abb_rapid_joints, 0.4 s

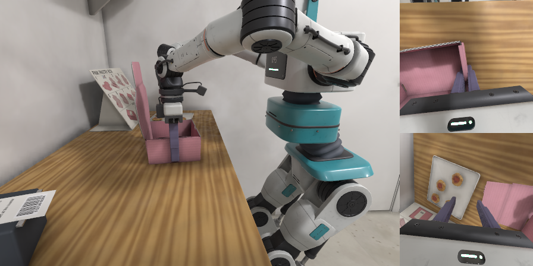R joints 113 23 -118 79 -81 91 -139, 545 -236 86, 4 -36 -93, -13 92 -36, 66. L joints 108 35 -115 95 104 -76 62, 488 185 21, 0 1 -100, -13 99 1, 9. Torso joints 275. Base. Camera 422 812 290, -2 -95 -30, -100 2 -1
T_ROB_R: MoveAbsJ [113.1,23.4,-118.1,79.0,-81.1,91.4,-138.7], vmax, fine, tool0;
T_ROB_R: g_MoveTo 65.5;
T_ROB_L: MoveAbsJ [108.1,35.3,-115.2,94.6,103.7,-75.5,61.9], vmax, fine, tool0;
T_ROB_L: g_MoveTo 8.7;
Set_torso [275.1];
Set_base [0.0,0.0,0.0];

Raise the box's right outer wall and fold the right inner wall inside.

T_ROB_R: MoveAbsJ [111.3,23.3,-119.1,79.8,-82.9,89.7,-137.0], vmax, fine, tool0;
T_ROB_R: g_MoveTo 68.5;
T_ROB_L: MoveAbsJ [108.1,34.2,-115.7,94.1,103.3,-76.3,62.3], vmax, fine, tool0;
T_ROB_L: g_MoveTo 4.0;
